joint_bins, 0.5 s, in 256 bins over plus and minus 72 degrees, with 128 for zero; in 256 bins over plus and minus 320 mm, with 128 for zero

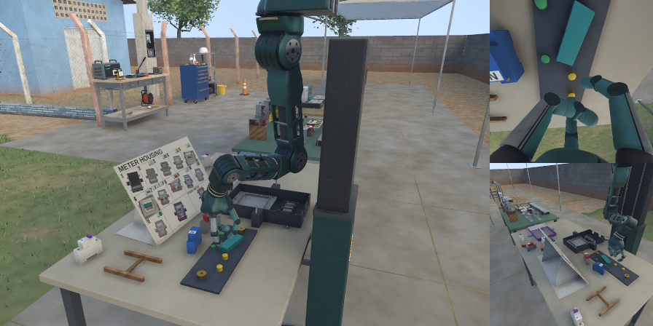R joints -62 -18 121 -31 -98 -103, 201 153 78, -15 5 -99, -92 36 15, 37, tips 0 29 106, 22 13 152, -22 13 152. Torso joints 841. Base. Camera -185 959 646, 34 -88 -34, -93 -36 0

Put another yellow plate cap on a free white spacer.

127 128 119 128 136 133 64 128 128 128 128 128 128 128 128 128 128 128 128 128
